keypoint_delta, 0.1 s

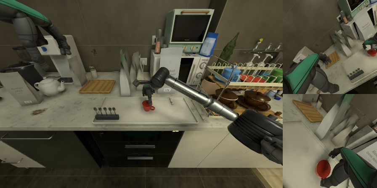R 36 366 457, 0 100 0, -28 0 96, 80, tips 15 -1 125, 24 94 126, 7 94 125, -10 40 66, -21 39 59. L -247 73 282, -1 98 17, 0 17 -98, 76, tips 15 -1 125, 24 -92 125, 7 -92 125, -10 -40 66, -21 -39 60. Base. Head 0 30. Camera 470, 0 59 81, 100 0 0

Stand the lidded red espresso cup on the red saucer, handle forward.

R501510501499501505501501496t500500500i500500500m500500501r500500500l500500500 L500500500500501495500499504t500501500i500500500m500500500r500500499l501500499 B500500500 E500500
